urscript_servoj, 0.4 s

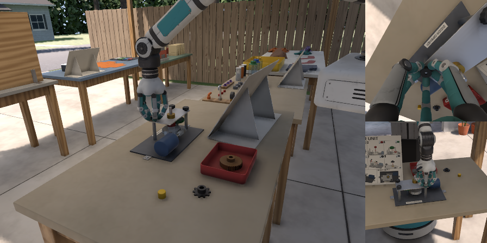R joints -15 62 65 0 52 -167, 714 179 108, 0 0 -100, -100 -4 0, 24, tips 0 -20 147, 18 -6 148, 12 17 148, -12 16 147, -19 -7 147. Torso joints 832. Camera 44 775 438, 61 -70 -37, -76 -65 -3
servoj([-0.2657, 1.0894, 1.1383, -0.0013, 0.9110, -2.9165])
rq_move(216)
set_thumb([0.000, -0.020, 0.147])
set_index([0.018, -0.006, 0.148])
set_middle([0.012, 0.017, 0.148])
set_ring([-0.012, 0.016, 0.147])
set_little([-0.019, -0.007, 0.147])
set_torso([0.832])

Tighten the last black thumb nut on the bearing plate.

servoj([-0.2655, 1.0939, 1.1314, -0.0016, 0.9175, -2.3938])
rq_move(245)
set_thumb([0.000, -0.006, 0.139])
set_index([-0.001, 0.001, 0.135])
set_middle([-0.002, -0.003, 0.134])
set_ring([0.000, 0.000, 0.135])
set_little([0.002, 0.001, 0.134])
